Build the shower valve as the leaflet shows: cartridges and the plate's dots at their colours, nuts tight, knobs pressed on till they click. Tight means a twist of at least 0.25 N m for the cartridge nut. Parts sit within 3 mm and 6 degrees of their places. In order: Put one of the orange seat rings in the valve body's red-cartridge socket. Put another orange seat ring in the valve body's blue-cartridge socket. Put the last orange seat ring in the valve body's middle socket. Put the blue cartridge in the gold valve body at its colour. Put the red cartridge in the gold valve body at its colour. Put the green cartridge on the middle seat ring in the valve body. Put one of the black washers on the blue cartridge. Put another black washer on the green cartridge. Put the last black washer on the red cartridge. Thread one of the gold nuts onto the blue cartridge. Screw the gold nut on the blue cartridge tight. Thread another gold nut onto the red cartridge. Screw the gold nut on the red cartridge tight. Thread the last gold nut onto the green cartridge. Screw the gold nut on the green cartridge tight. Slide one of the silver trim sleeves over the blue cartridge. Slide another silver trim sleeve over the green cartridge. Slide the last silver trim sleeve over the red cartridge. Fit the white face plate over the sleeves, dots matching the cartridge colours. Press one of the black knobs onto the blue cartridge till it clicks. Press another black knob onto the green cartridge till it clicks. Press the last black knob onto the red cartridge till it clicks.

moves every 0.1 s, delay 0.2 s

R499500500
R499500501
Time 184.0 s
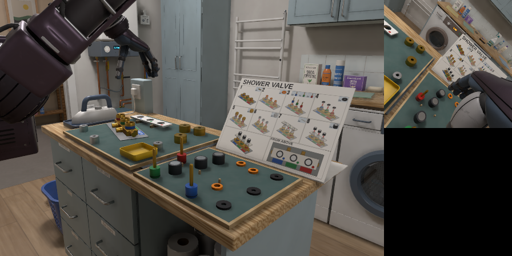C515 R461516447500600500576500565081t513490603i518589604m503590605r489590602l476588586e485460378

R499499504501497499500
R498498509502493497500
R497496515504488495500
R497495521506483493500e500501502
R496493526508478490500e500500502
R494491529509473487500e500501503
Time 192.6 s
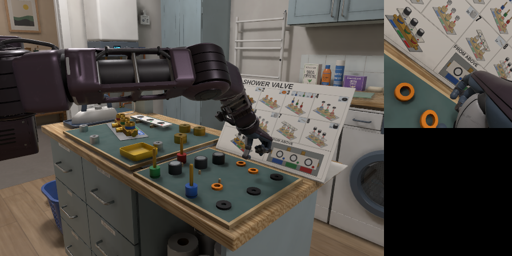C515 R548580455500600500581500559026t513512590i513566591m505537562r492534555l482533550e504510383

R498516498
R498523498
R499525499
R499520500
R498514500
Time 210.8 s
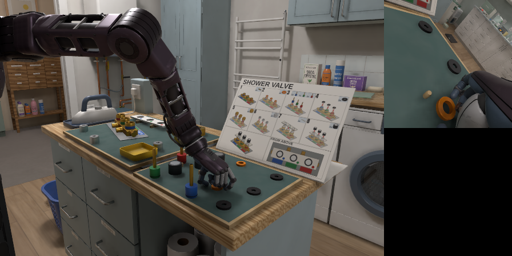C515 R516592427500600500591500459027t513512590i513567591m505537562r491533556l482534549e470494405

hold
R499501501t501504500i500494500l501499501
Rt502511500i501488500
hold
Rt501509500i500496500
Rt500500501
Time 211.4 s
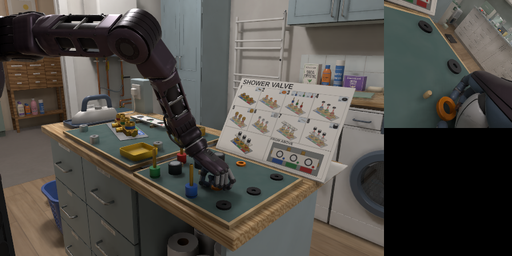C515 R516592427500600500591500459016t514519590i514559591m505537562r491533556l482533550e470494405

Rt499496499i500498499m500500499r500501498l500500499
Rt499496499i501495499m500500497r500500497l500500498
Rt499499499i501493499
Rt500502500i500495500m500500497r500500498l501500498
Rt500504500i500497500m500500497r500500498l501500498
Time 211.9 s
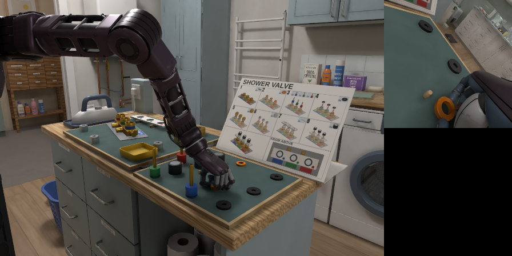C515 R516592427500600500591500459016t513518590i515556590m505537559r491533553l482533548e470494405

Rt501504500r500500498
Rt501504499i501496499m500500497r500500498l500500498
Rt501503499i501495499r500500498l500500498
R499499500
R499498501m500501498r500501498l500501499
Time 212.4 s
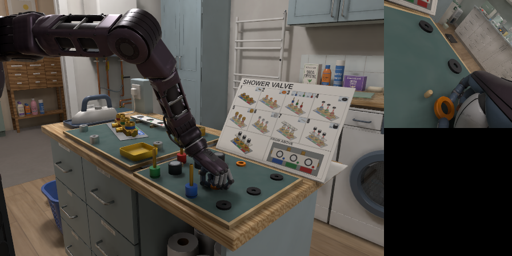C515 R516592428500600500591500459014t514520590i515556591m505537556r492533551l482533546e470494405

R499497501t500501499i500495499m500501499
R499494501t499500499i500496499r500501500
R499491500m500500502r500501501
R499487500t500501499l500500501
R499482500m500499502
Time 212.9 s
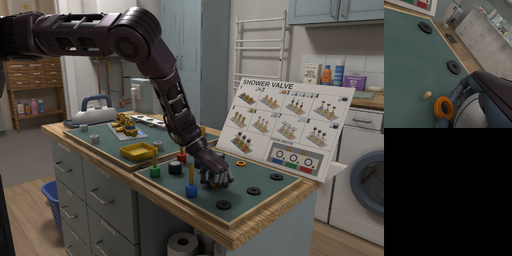C515 R516590428500600500591500459015t514519590i514556591m505538555r492534550l482534545e470492404

R499472501
R498460502e491478484
R495455506e489478482
R490458513
R486468519500496500500
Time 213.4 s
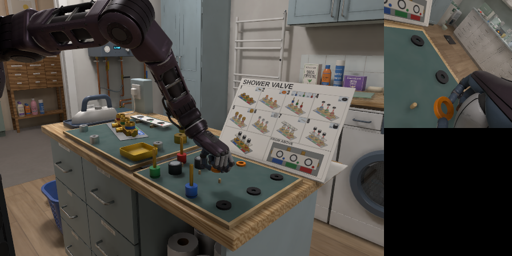C515 R516575428500600500591500459014t515519590i514556591m505537557r492535550l482534546e466483397

R484480523500490500500t500502499
R481490528500486500500t500503499i501495498m500500499
R475495535500484500500i501496499r500500499l500500499
R470497542500483500500t499501499i500497499e506504510
R466498547500482500500r499500500l501500500e508507514
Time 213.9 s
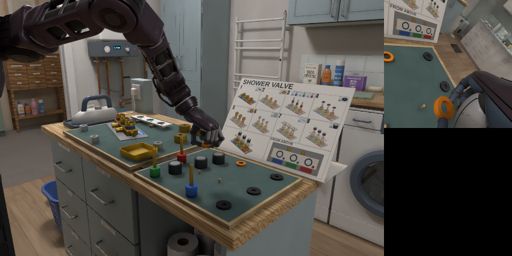C515 R507565440500600500597500475014t515520591i514556591m505537556r492535550l482534546e465478397

R466498548500482500500m500500501r500500501e510508519
R465498548500481500500e510508521
R466498549500481500500
R466498548500482500500
R466497548500482501500
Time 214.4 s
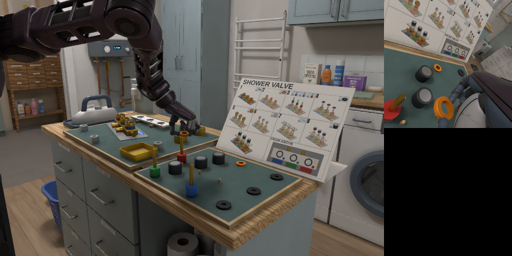C515 R489564466501600500600499509014t514520590i514556592m505537557r492535550l482534546e470482406

R465497548500482501500
R466498547501482500500
R466498547501482500500
R467498547500482500500
R466497548500482500500
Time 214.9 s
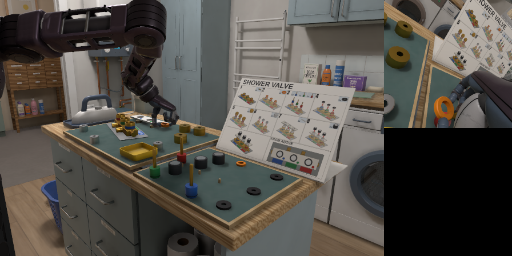C515 R475563487500600500593500536014t514520590i514556592m505537557r492535551l482534546e474488422

R466497548500482500500
R466497547501482500500
R466498547501482500500
R466498547500482500500
R466497547500482500500e493512539
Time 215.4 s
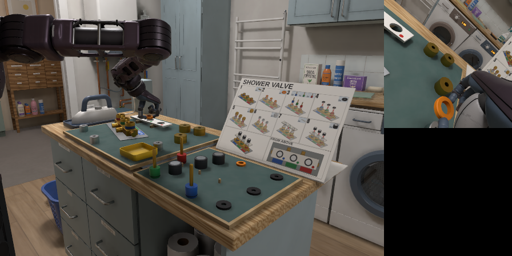C515 R458562511500600500577500563014t514520590i514556592m505537557r492535551l482534546e474496441

R466497547501481500500
R468497545501482500500
R470498541500484500500
R474499534500485500500t500501500i501495498
R480500525501485500500
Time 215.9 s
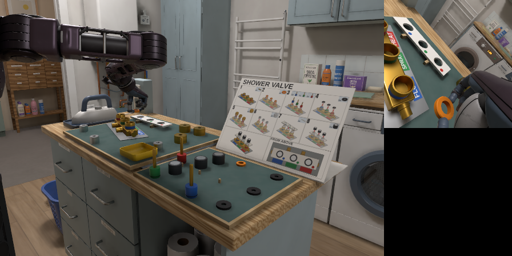C515 R441561536500600499552501585014t514520590i514556592m505537557r492535551l482534546e469502461

R485507519501488500500t500502500m500500499r500500499
R487517518
R489525515t500501499i500497499
R492525509
R496518503m500500501r500500501
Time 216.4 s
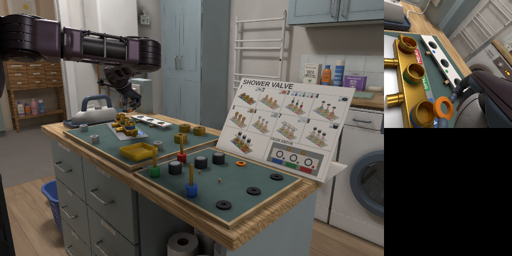C515 R435567545500600499541500591014t514520591i514556591m505537556r492535550l482534545e464506470

R499508499
hold
hold
hold
hold
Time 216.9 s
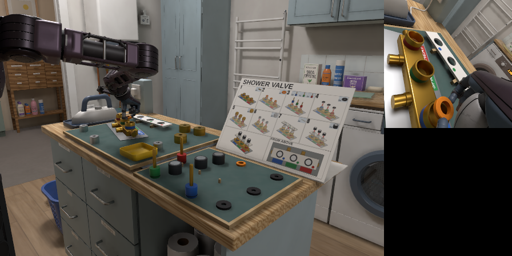C515 R434572546500600500541500591014t514519591i514556591m505537557r492535551l482534546e463508471

hold
hold
R499499498
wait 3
R501502498
R503505497
R502507497
R500508498
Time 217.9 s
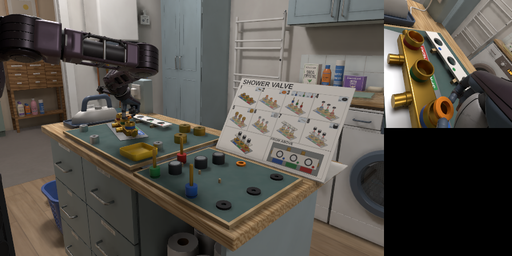C515 R434573545500600500541500591014t514519591i514556591m505537557r492535551l482534546e463508470

R499506499t500501500i500499500
Rt500499500i500501500
Rt500496500i500503500
Rt499494501i499505500
Rt499493500i499508500m500500503r500500502l500500501
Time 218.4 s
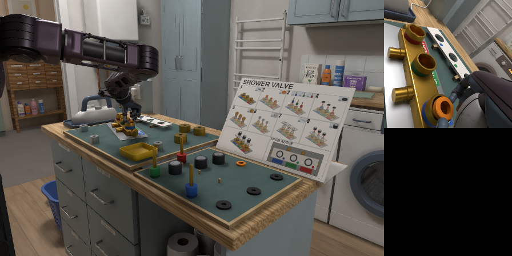C515 R435575544500600500541500591016t514519591i514557592m505537557r492535551l482534546e463509470

R499499500t499498500i499506500m500500504l500499503
Rt500500499m500500504l500499503
Rm500500503r500500502l500499503
hold
Rr500500502
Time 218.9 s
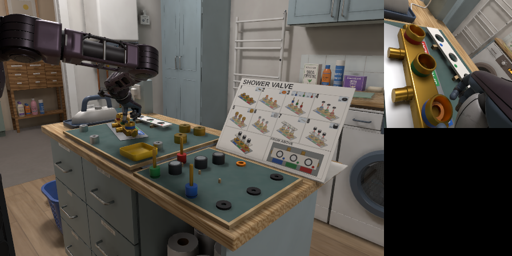C515 R435575545500600500541500591025t513513591i513565592m505537561r492535553l482533548e463509470

hold
Rr500499501
hold
R501495498
R503487496
R508485493500501500500t499499500i500501500
R514490488500504501500
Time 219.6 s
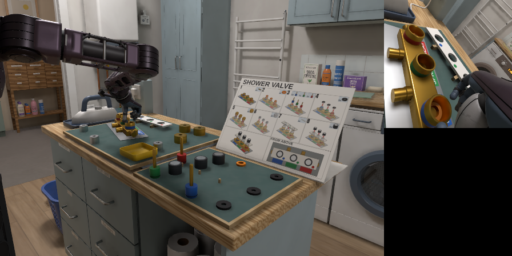C515 R436573544500600500541500591024t514514591i513565592m505536562r492534555l482532550e464508469

R523496483500507500500
R531500476500509500500
R538502471500511500500
R543502467500512500500
R544502467500512500500
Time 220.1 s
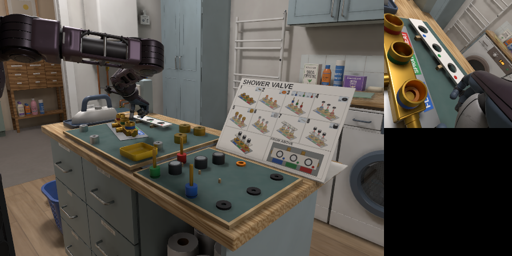C515 R450571533500600500554500584026t513513591i513566592m505536562r492534555l482532550e469504459

R545503466500512500500
R544503467500512500500
R545503467499512500500
R545503467499512500500
R544503467500512499500
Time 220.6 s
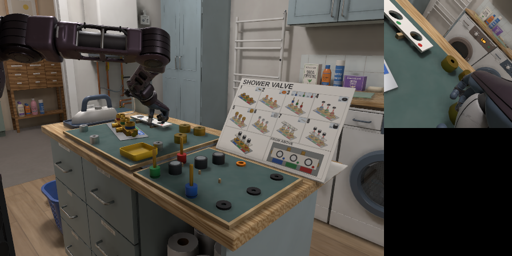C515 R473573517499600500570500572026t513513591i513566592m505536562r492534555l482532550e474498443

R544502467500512499500
R545502467500512500500
R545503467500512500500
R544503467500512500500e500494484
R544503467500512500500e500496485
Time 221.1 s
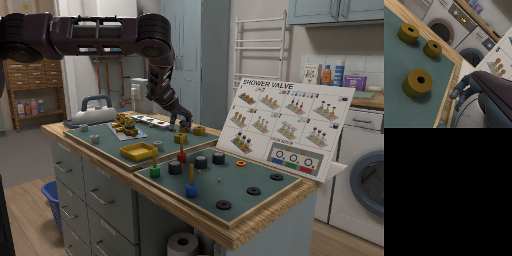C515 R494574502500600500582500558026t513513591i513566592m505536562r492534555l482532550e475491432

R545502467500512499500
R545502468500512499500
R544503467499513500500
R544503468499512500500
R544502468500512499500
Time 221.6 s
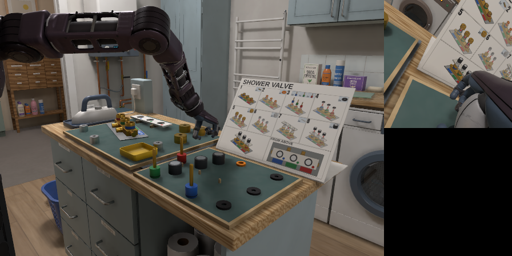C515 R517576485499600500592501539026t513513591i513566592m505536562r492534555l482532550e475489427

R542502469500512499500
R538502472500511499500
R529504479500508499500
R518508486500505499500
R509509493
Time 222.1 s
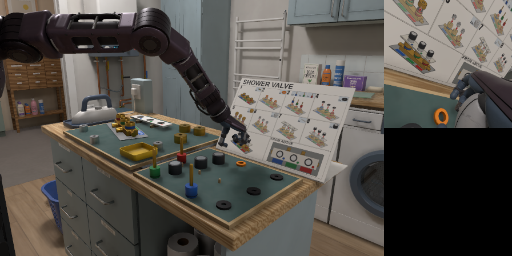C515 R537578470500600500598500521026t513513591i513566592m505536562r492534555l482532550e475491429

hold
R499501500
hold
hold
hold
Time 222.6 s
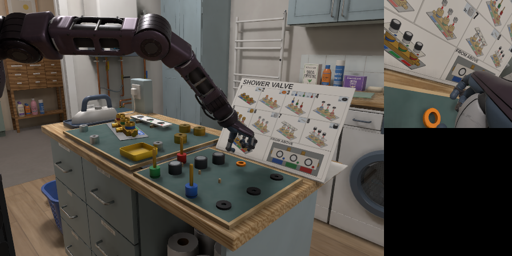C515 R539580469500600500598500520026t513513591i513566592m505536562r492534555l482532550e475493432

hold
R497500501
hold
hold
hold
R498507499500501500500
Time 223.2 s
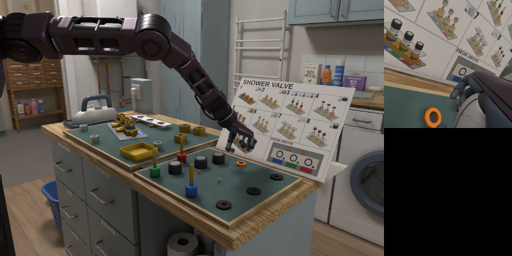C515 R539580469500600500598500520026t513513591i513566592m505536562r492534555l482532550e475493432

R499515498
R499522498
R499523499
R498519500
R498513500
R498508500
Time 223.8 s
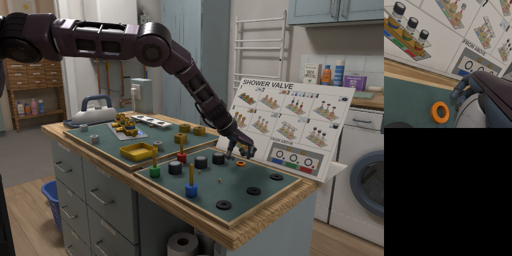C515 R539589468500600500598500519026t513513591i513566592m505536562r492534555l482532550e474499438

R498505500499500500500
hold
hold
hold
Rt501505500i501495501
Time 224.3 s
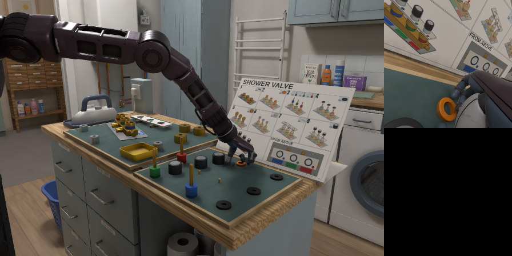C515 R540592468500600500598500519026t513513590i513566591m505536562r492534555l482532550e474501440

Rt501509501
Rt500503500i500497500m500500499r500500499
Rt500502499i500496499m500500497r500500497l501500498
hold
Ri500496500m500500497
Rt500501500i500497500m500500497r500500498l500500498
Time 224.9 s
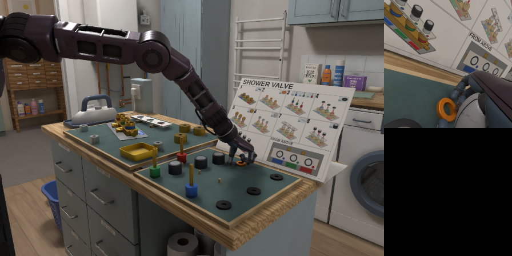C515 R540592468500600500598500519019t513518590i514563590m505537560r492534553l482532549e474502440

Rt500502500i500497500r500500498
Rt501503500i501496500m500500497r500500498l500500498
Rr500500498l500501498
R497500500t501503500m500500498
R497499500i500497500m500501498r499501499
R497498500l500501499
R498496500t500503500i500496500r500501499
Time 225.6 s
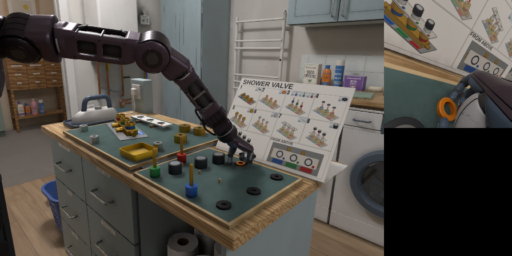C515 R539592468500600500598500519015t514520590i515559590m505537555r492534549l482533545e474501439

R498494500t500503499r500501499
R497491500t500504499r500501499
R497486500i500496499
R498479500i501495499
R494473503
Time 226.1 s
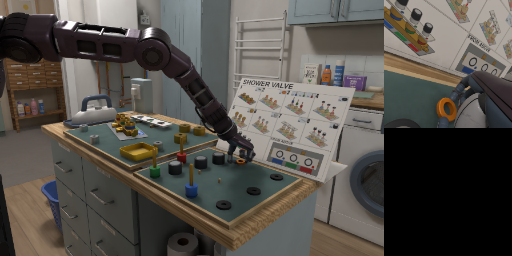C515 R539589468500600499598500519015t514521590i514559591m505538554r492535548l482534544e475499437

R488470508500499500500e501482478
R480474515500496500500e500486479
R472483522500492500500
R464491529500490501500
R457495535500488501500
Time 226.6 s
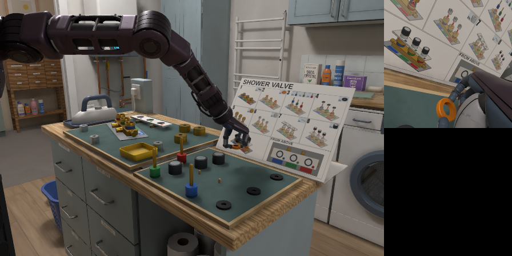C515 R533577473500600499597500524015t514520590i514558592m505538554r492535548l482534544e475491428

R454496538501488500500
R453496539501488500500
R453496539500488500500
R453496538500488501500
R453496538500488501500
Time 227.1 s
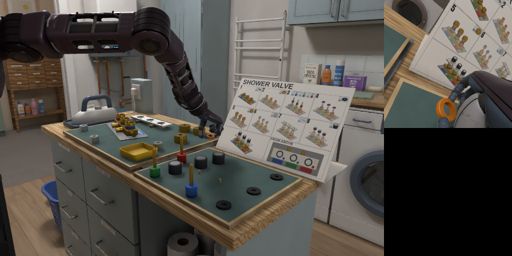C515 R509574493500600500589500545015t514520590i514558592m505538554r492535548l482534544e475490429

R454496538500488500500
R454495538500488500500
R454495539500488500500
R453495538500488500500
R454496538500488500500
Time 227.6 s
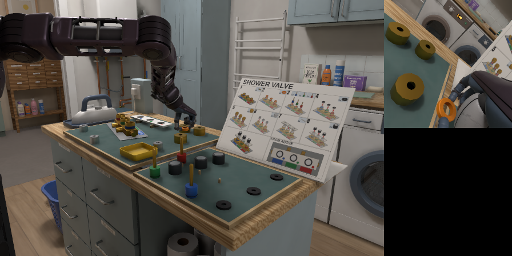C515 R489572511500600500580500560015t514520590i514558592m505538554r492535548l482534544e475495437

R454496538500488501500
R454495538500488501500
R454495537500488500500
R454495537501488500500e489509535
R454496537501488500500e487509535
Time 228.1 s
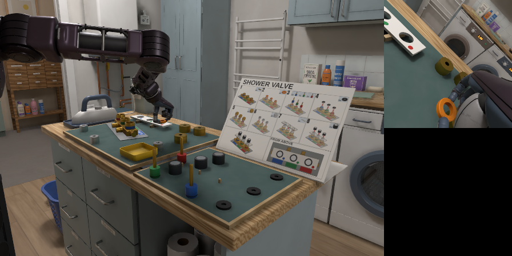C515 R466570530500600499565501576015t514520590i514558592m505538554r492535548l482534544e472502452

R454495538501488500500e484509537
R454496537500488500500
R454495537500488500500
R454494537500488500500
R455495536500489500500
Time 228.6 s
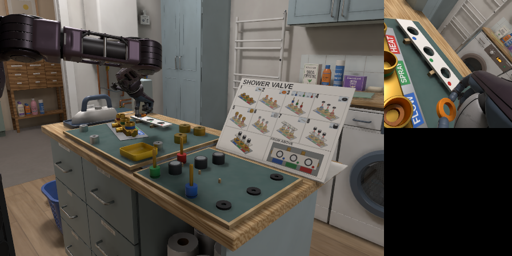C515 R444568549500600500549500587015t514520590i514558592m505538554r492535548l482534544e464506470

R461496532501490500500
R467498526501491500500
R477504518501493500500
R486512510
R493514504
